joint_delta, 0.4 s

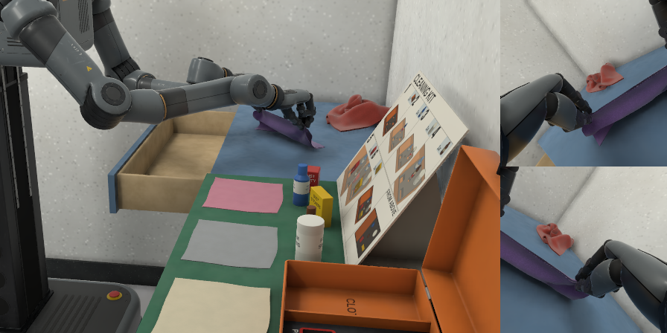R joints 39 18 -45 76 27 -25 14, 706 60 877, 38 33 -86, 66 55 51, 0, tips 16 36 125, 24 50 125, 6 48 124, -14 43 56. L joints 11 18 -37 99 -45 -85 82, 584 205 876, 39 32 -86, -65 -56 -51, 0, tips 17 -37 124, 24 -51 125, 6 -48 124, -14 -43 56. Torso joints 653. Base. Camera 684 -1485 1336, -7 93 -36, 100 9 3

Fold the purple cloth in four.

R409541503573467522495501t506537482i498481491m500485491r500500500 L458485443487448485558500t505466482i498521490m500513491r500500500 B500500500
